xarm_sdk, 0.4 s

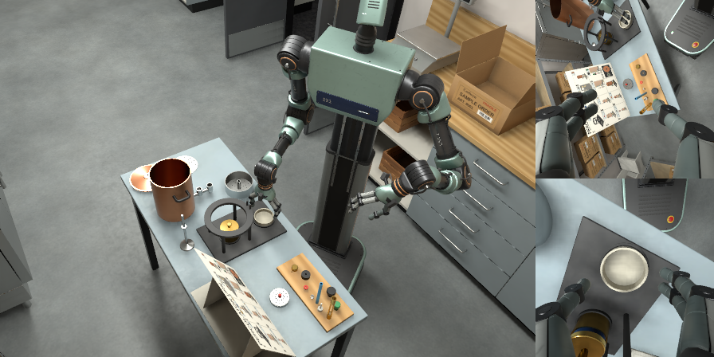R 299 -220 860, 0 0 -100, 1 100 0, 95, tips 0 -57 145, 12 56 146, -12 55 146. L 415 191 1208, 21 -53 -82, -43 70 -57, 76, tips 0 47 146, 12 -46 147, -12 -46 147. Base. Camera 1417 310 2363, -62 -29 -73, -45 89 3
right.set_servo_cartesian([299.1, -219.5, 859.8, 179.8, -0.3, 179.6])
right.set_gripper_position(640)
right.move_thumb(0.0, -56.6, 145.2)
right.move_index(11.5, 55.5, 146.5)
right.move_middle(-11.5, 55.4, 146.4)
left.set_servo_cartesian([415.3, 190.7, 1208.0, -145.2, -4.5, -151.7])
left.set_gripper_position(512)
left.move_thumb(0.0, 47.2, 145.6)
left.move_index(11.5, -45.9, 146.7)
left.move_middle(-11.5, -45.9, 146.9)
base.move(0.0, 0.0, 0.0)

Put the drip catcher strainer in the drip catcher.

right.set_servo_cartesian([307.8, -217.3, 889.9, 177.2, 0.8, 177.1])
right.set_gripper_position(647)
right.move_thumb(0.0, -56.7, 145.2)
right.move_index(11.5, 55.9, 146.4)
right.move_middle(-11.5, 55.8, 146.3)
left.set_servo_cartesian([415.6, 190.4, 1208.1, -145.2, -4.5, -151.7])
left.set_gripper_position(517)
left.move_thumb(0.0, 47.0, 145.5)
left.move_index(11.5, -46.2, 146.7)
left.move_middle(-11.5, -46.2, 146.9)
base.move(0.1, 0.0, 0.0)
